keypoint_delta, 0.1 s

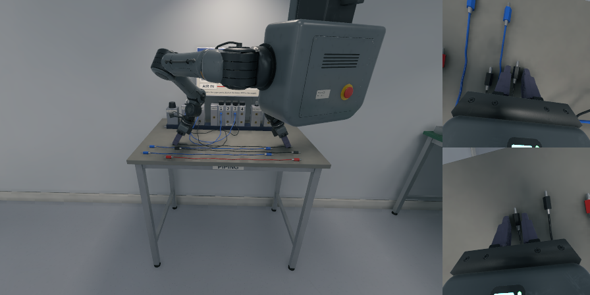R 376 480 1051, 50 87 -2, -2 0 -100, 25. L -244 480 1060, -50 87 0, 1 1 100, 25. Base. Camera 504, 1 44 90, 100 -2 0

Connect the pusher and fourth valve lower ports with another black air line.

R500507500500500500500500500 L500507500500500500500500500 B500500500
